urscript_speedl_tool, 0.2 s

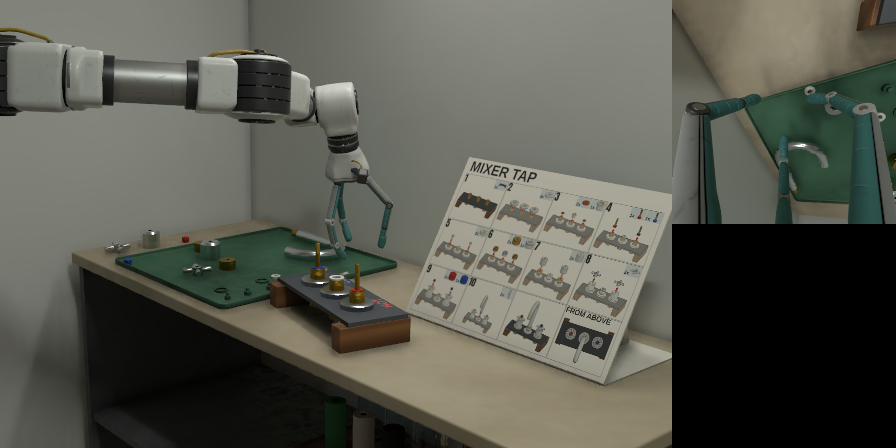R 45 508 1930, 14 98 17, -98 11 16, 80, tips 0 -46 199, 40 23 199, -40 23 199. Base. Camera 571, 0 24 97, 100 -1 0

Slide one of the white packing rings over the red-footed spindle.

speedl(in_tool([0.002, 0.000, -0.001, 0.00, 0.00, 0.00]), a=5)
rq_move(138)
set_thumb([0.000, 0.000, 0.000])
set_index([0.000, 0.000, 0.000])
set_middle([0.000, 0.000, 0.000])
set_base([0.000, 0.000, 0.00])
